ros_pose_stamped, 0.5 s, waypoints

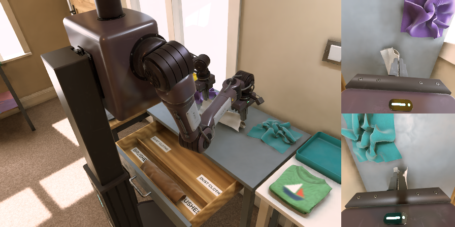R 527 -130 889, 11 0 -99, -99 0 -11, 3. L 527 114 889, 11 0 -99, 99 0 11, 3. Base. Camera -241 -682 1613, 45 67 -59, 79 -61 -10
right_pose: {position: {x: 0.5272, y: -0.1303, z: 0.8889}, orientation: {x: -0.707, y: 0.705, z: -0.041, w: 0.040}}
right_gripper: {position: 0.0025}
left_pose: {position: {x: 0.5268, y: 0.1138, z: 0.8892}, orientation: {x: 0.708, y: 0.704, z: 0.039, w: 0.041}}
left_gripper: {position: 0.0025}
base: {forward: 0.0000, left: 0.0000, turn_left: 0.000}

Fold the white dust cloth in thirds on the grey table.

right_pose: {position: {x: 0.5036, y: -0.1312, z: 0.9406}, orientation: {x: -0.700, y: 0.698, z: -0.106, w: 0.105}}
right_gripper: {position: 0.0041}
left_pose: {position: {x: 0.5033, y: 0.1139, z: 0.9412}, orientation: {x: 0.701, y: 0.697, z: 0.106, w: 0.108}}
left_gripper: {position: 0.0037}
